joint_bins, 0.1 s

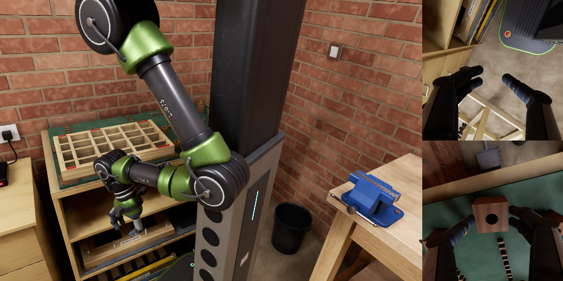R joints 53 7 99 17 -69 154, 394 -592 909, 0 0 -100, -88 47 0, 54, tips 0 -38 146, 12 34 147, -12 34 147. L joints 9 -48 128 0 -108 0, 134 228 835, 20 3 -98, -97 -15 -21, 32, tips 0 25 145, 12 -24 146, -12 -24 146. Torso joints 703. Base. Camera -417 563 1513, 51 -70 -49, -78 -62 7

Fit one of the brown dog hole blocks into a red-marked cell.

128 128 128 128 128 128 75 128 134 127 128 124 128 128 125 128 128 128 128 128 128 128 65 128 128 128 128 128 128 128 128 128 128 128 128 128
